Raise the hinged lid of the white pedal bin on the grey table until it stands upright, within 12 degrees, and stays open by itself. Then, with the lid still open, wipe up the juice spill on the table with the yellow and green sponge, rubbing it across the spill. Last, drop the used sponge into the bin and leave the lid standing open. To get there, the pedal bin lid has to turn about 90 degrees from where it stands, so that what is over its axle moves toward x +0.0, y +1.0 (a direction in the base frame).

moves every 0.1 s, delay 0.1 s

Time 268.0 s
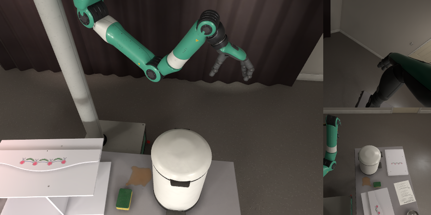C547 R573655446500600500600500490119t521486652i530630654m506630655

hold
R497500497499503499500
R492501491499507496500
R487503485498511494500
R482504479497515492500
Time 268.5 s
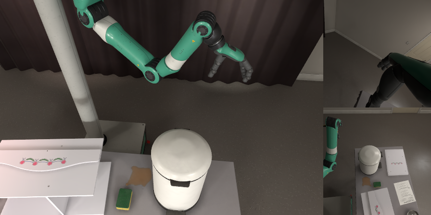C547 R570655443504600499598496483119t521486652i530630654m506630655

R478504474497519490500
R473505468498522488500
R470506464498524486500
R469506463499524486500
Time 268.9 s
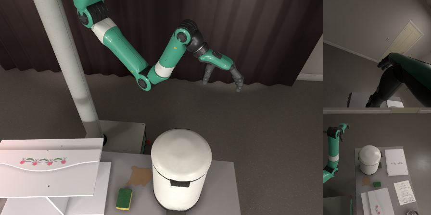C547 R559657428522597490583476450119t521486652i530630654m506630655

R468506461500523485500
R466506459501523485500
R464506457503523484500
R463507455504523483500
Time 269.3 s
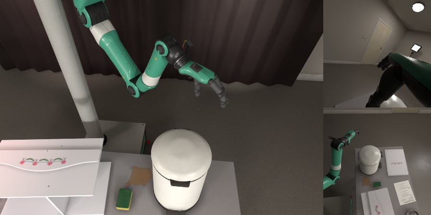C547 R546659412538591483558462428119t521486652i530630654m506630655

R462508453505522484500
R462508452505520484500
R462509451506518484500
R462510451506517484500
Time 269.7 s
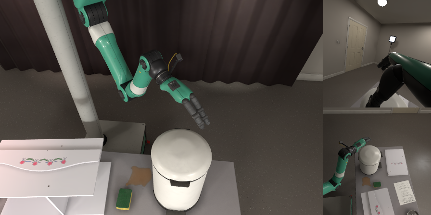C547 R530662391553581475521459411119t521486652i530630654m506630655

R462512451506516485500
R462514451506514486500
R463516452506512487500
R464518452506511488500
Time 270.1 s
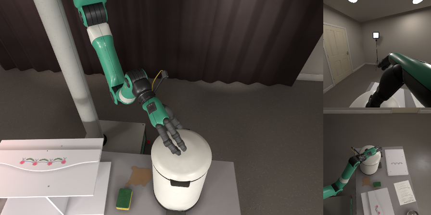C547 R513667369565570470492467406119t521486652i530630654m506630654

R464521453505509490500
R465523453504508491500
R466526454504507492500
R468530456503506493500
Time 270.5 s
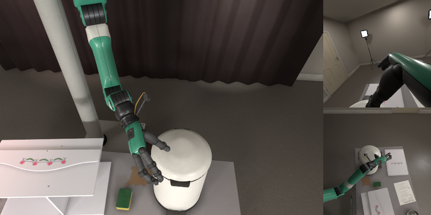C547 R498676348571562467476478406119t521486652i530630654m506630655

R470534458502504494500
R473536461501503496500
R476534466500503498500
R482530473500502499500
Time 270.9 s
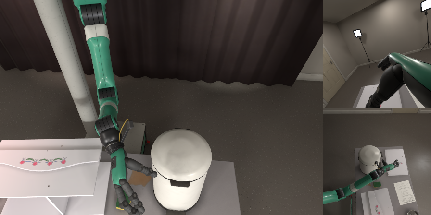C547 R485691330574558465469483406119t521486652i530630654m506630655

R488523481
R492516488
R496509494
hold
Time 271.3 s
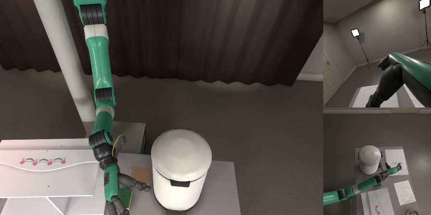C547 R480700322574557465468483407119t521486652i530630654m506630655

R500500499
hold
hold
R502501501
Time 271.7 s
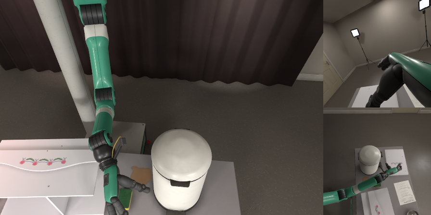C547 R479700322574557464468483407119t521486652i530630654m506630655

R508505503501501499500
R516510505503503497500
R523515508505505496500
R527517509506505496500
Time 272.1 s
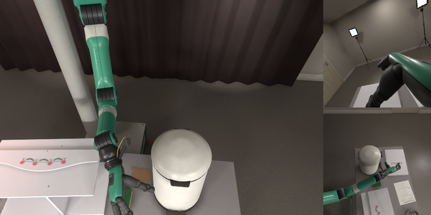C547 R484703323574556464465487407119t521486652i530630654m506630654

R530516509506504496500
R529513508505504497500
R525508506
R521502504
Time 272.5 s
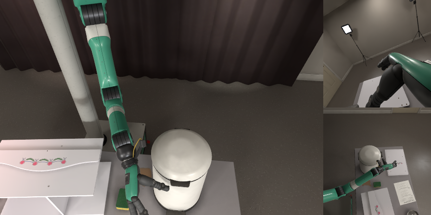C547 R497710327575555464458497409119t521486652i530630654m506630655

R512494502500501500500
R504487502
R501479502499501500500
R500474503499502501500
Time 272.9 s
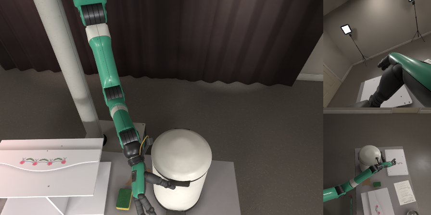C547 R501706328575555462457496410119t520487652i530630654m506630655

R500468505499503501500
R500464507498503501500t502499500
R500459510498504502500t502498500
R500456514498505502500
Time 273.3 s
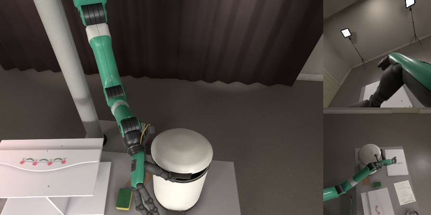C547 R501692330572555458453493412119t520488652i530630654m506630655

R501453518498505502500t503498500
R501452521498505502500t503498500
R502452525498505502500
R502455528498505503500t504498500
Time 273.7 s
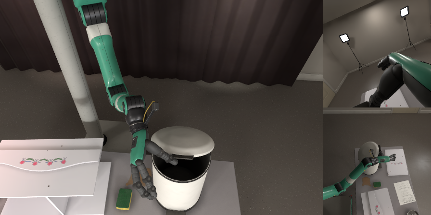C547 R500672338567556450447488416119t520486652i530630654m506630654

R503458532499505503500
R504460535499505502500
R504463538498506502500
R504466541498506503500
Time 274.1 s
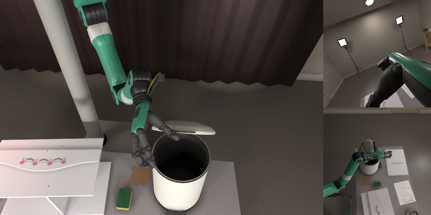C547 R501653353561556443441484421119t522486652i530630654m506630654

R504470543499505503500t502499500
R504474544499505503500
R504479543499505503500t500499500
R504483541500504503500
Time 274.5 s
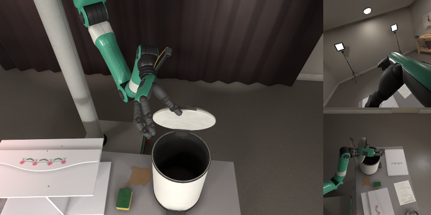C547 R502640374553556436435479427119t524486652i530630654m506630655

R504488536500503503500
R503491532500503502500t499500500
R503494528500503502500
R503496524500502502500t498500500
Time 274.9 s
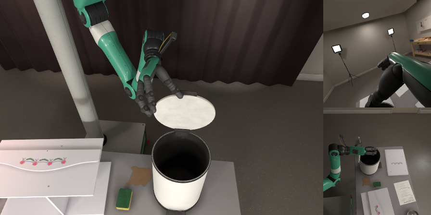C547 R503636387549557434432476430119t523486652i530630654m506630655

R502497519
R501498514500501501500t499500500
R501499507
R501500502
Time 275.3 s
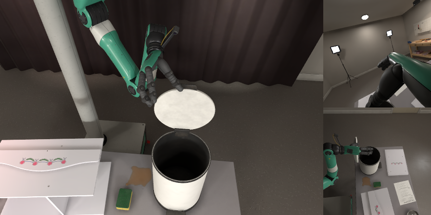C547 R504635395546557432431475432119t521486652i530630654m506630655

hold
hold
R491502495500502500500t500503501i500498501m500497500
R482507489500504500500t500508502i500492501m500492500
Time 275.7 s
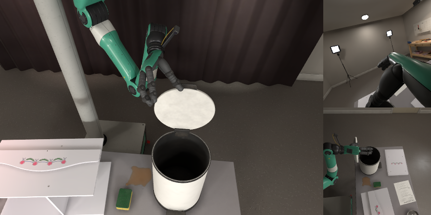C547 R502635394545557432430475433119t521486652i530629654m506630654

R475516486500505499500t500512501i500489501m500488500
R470525485500506499500t500511501i500488500m500488500
R467536486500506499500t500502500i500499500m500499500
R466546489500505499500t500512501i500493501m500496500
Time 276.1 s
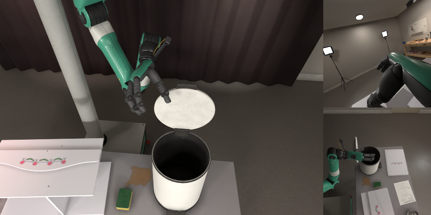C547 R491644388541557429425476438097t522499654i530616655m506617654

R469551493500505499500t500503500i500498500
R473554497500505499500
R476557500500505499500t500502500i500499500m500497500
R478558502500505499500t500516500i500491500m500494500
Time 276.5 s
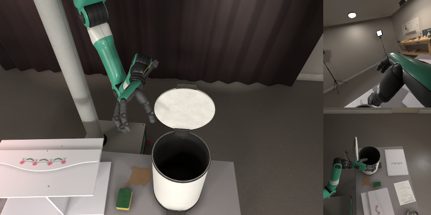C547 R478667385537556426421477443091t522502654i530614655m506614654

R481559502500505499500t500499500i500500499m500499500
R483559503500505500500t500494499i500503499m500502500
R484559504500505500500
R485560505501505499500
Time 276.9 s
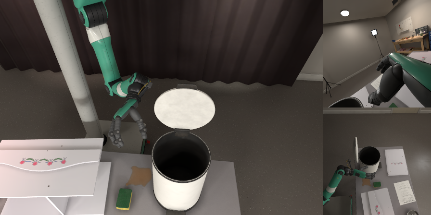C547 R469693386532556424417478449088t522504654i530613654m506613654

R486560504501506499500
R487561503500506499500
R488561502500507499500
R488560501501507499500
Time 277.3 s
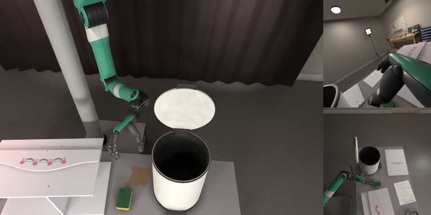C547 R462724388525555421411480458091t522502653i530613654m506614654

R489560499501508499500
R490560497501509499500
R491559494501509499500
R491555492501509499500
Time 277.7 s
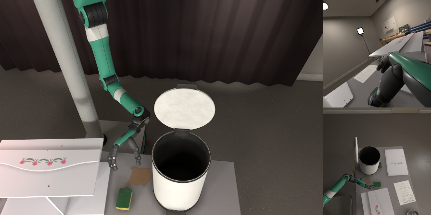C547 R457748387517556419407482468091t522502653i530613654m506614654

R493546491501509499500
R495536491501508499500
R497525492501506499500
R499516494501504499500
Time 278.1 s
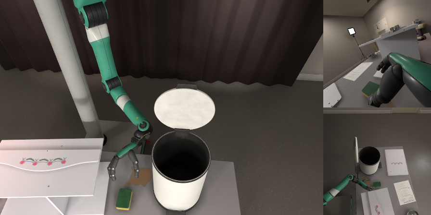C547 R454767383508556417404483480091t522502653i530613654m506614654

R500508497
hold
R500500500
hold
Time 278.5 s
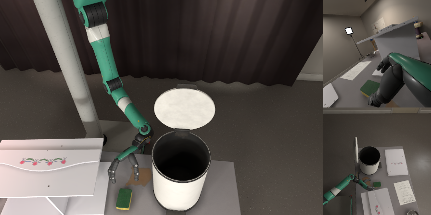C547 R454770381506556417403484482091t522502653i530613654m506614654

hold
hold
R500506493t500505500i500495500m500495500
R499513485t500508501i500494501m500497500
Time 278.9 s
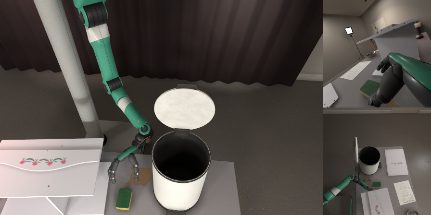C547 R454771381506556417403484482091t522502653i530613654m506614654

R499519478500501500500t500502500i500497500
R498521475t500504500i500496500m500498500
R499522475t500512500i500491500m500495500
R499521477t500501500i500499500m500499500
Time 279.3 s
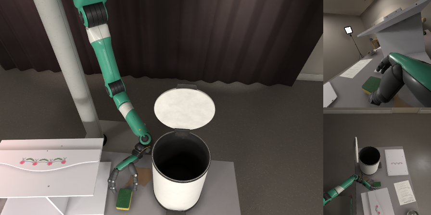C547 R453779371505556417403484483079t522508654i530607655m506610654

R499516483t500496500i500504500
R499510489
R499504495
hold
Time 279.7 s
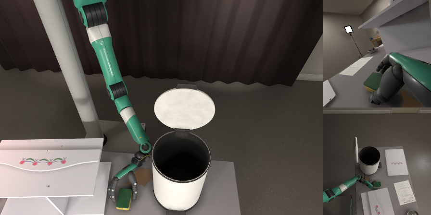C547 R453785364505556417403484483080t522508654i530608655m506609654

hold
R500500500
Rt500501500i500497500m500497500
Rt500507500i500492500m500492500
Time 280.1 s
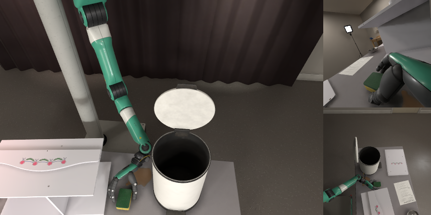C547 R453786364505556417403484483081t522507654i530609655m506609654

Rt500511500i500488500m500488500
Rt500510500i500488500m500488500
Rt500509500i500488500m500488500
Rt500509500i500488500m500489500
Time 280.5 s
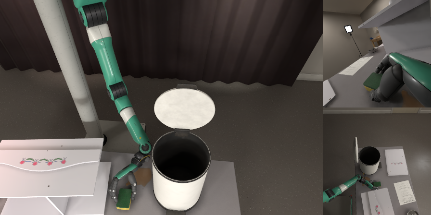C547 R453785364505556417403484483059t522516654i530596655m506596655

Rt500509500i500494500m500495500
Rt500498499i500494499m500494499
Rt500510498i500491498m500494498
Rt501522495i500484496m500490497
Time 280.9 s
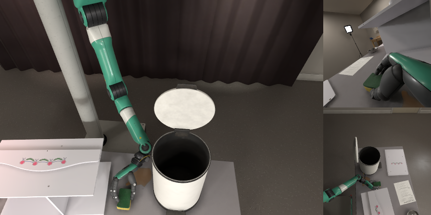C547 R453785364505556417403484483051t522518654i530589655m506590655

R500499500t502532493i499480495m500489497
R500492500501497500500t502528494i499482496m500489497
R499483501501493500500t501522495i500485496m500489497
R497474503501490500500t501515497i500490498m500490498
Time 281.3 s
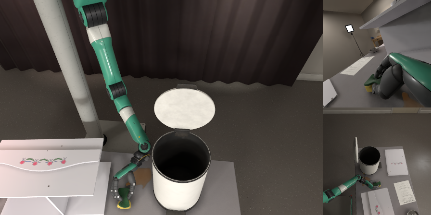C547 R453782364509557418404484478020t523538651i530574652m506584654

R496469505501487500500t500508499i500495499m500491499
R495473507501485500500t499503500i500499501m500492499
R495483509501484500500t499501500
R494497509501483501500t499502500i500499501m501492499
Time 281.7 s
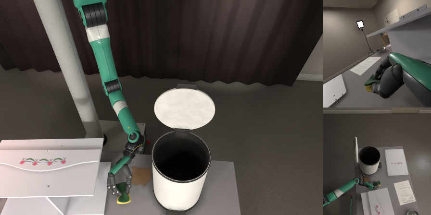C547 R452771367527560424411485457024t522534652i530574653m505583655

R494508510501483501500t500502500i500499500
R495516509502484501500t500503500
R495518508501484501500
R496515506501486501500t500505499i500499500m500494498
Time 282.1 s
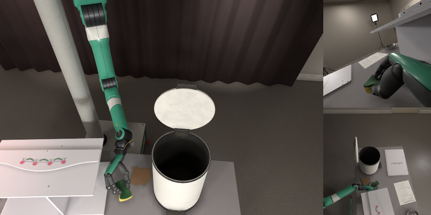C547 R450777371544562435425485435029t522529654i530575654m506581656

R497511504501489500500t500505499
R498506501501492500500
R498503501500495501500t500505499
hold
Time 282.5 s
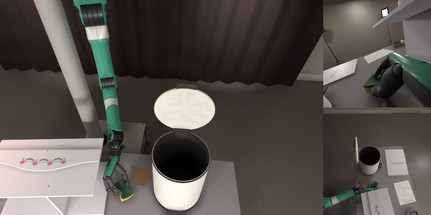C547 R450780373551563442434485426031t522527654i530577655m505581656

R500501500500499500500m500495498
hold
hold
Ri500499500
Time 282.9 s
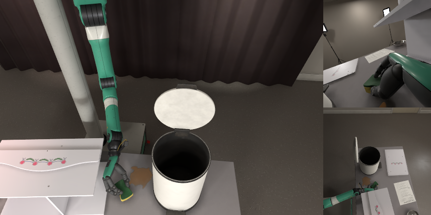C547 R450780373552563442435485425032t522526654i530576655m505582656

hold
R501501500
R504507503
R507513506
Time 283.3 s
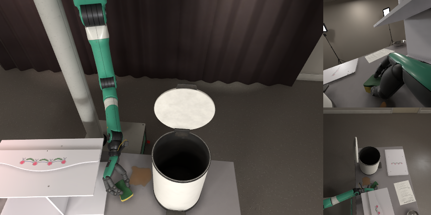C547 R450780373552563442435485425032t522526654i530576655m505582656

R508513507
R510509507500499500500
R515507512500497500500
R521505517500496499500
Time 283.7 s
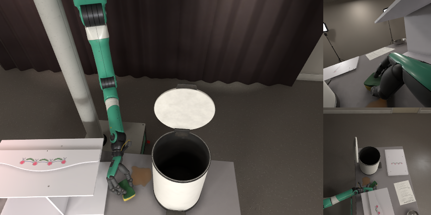C547 R454785376552563442436484425033t522527654i530577655m505583656

R527504522500494499500
R532503526500493499500
R533503529500493499500
R533503530500493499500
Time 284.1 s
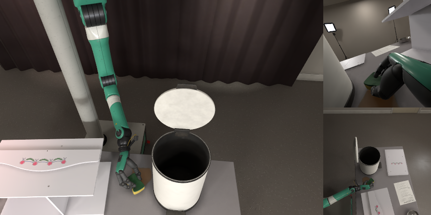C547 R466785386557562446442484420033t522527654i530577655m505584657

R531503532500493498500
R528503533501493498500
R520503534501494499500
R511503532500496499500
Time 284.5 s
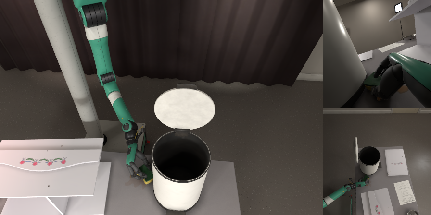C547 R479785399563561451449484415033t522527654i530577655m505584657

R497503524501499499500
R484503514501501500500
R472503503501504500500
R464503495502506500500
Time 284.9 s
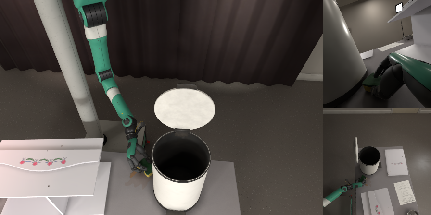C547 R476785407563560451449484415033t523527654i530577655m505584657

R460502488502507501500
R459502484501508502500
R460501482501508502500
R463501482501508501500
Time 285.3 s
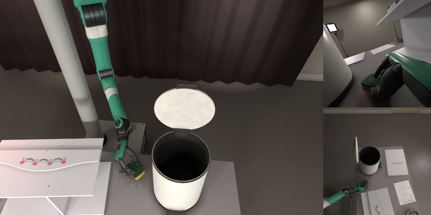C547 R459786402557562446441485420033t523526654i530576655m505581656

R469501484501507501500
R476500487501505501500
R483496491501504501500
R489491495
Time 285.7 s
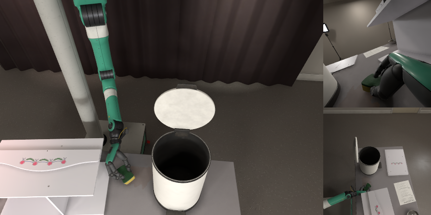C547 R448785396553562443435486425033t523526654i530576655m505581656

R493488497
R495488497
R498492498
hold
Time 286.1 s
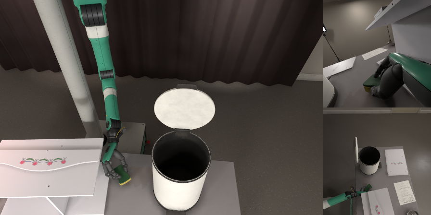C547 R445781394552563442434486426033t523526654i530576655m505582656

R500499500
R500499500
R500498500
R503490501499497501500
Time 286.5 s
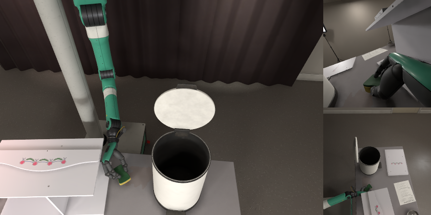C547 R445780394552563442434486426033t523526654i530576655m505582656

R506481503499495500500
R511472506499494500500
R517465509499494500500
R522457512499494499500
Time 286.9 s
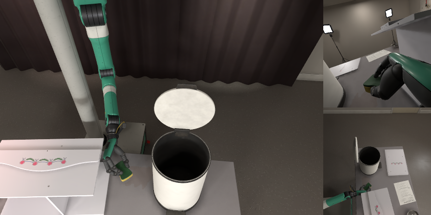C547 R450768397556562446441484421033t522526654i530576655m505582656

R525452514499495499500
R525449514499495499500
R523447513499494499500
R521446511500493499500
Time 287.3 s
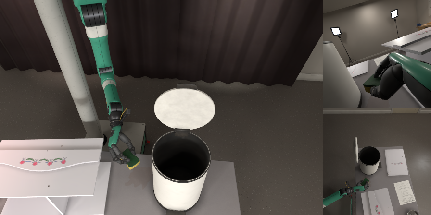C547 R459749402560561448446484418033t522526654i530576655m505582656

R520445509499492499500
R518443506498491499500
R516442503498490499500
R516442498498487499500
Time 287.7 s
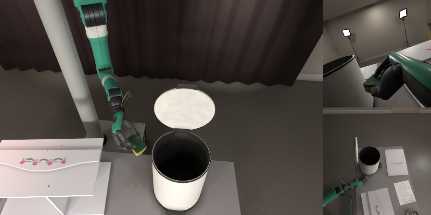C547 R468724406566560455456482412033t522526654i530576655m505582656

R517443493498485500500
R519446486497483500500
R523450479497481499500
R528461470496480499500
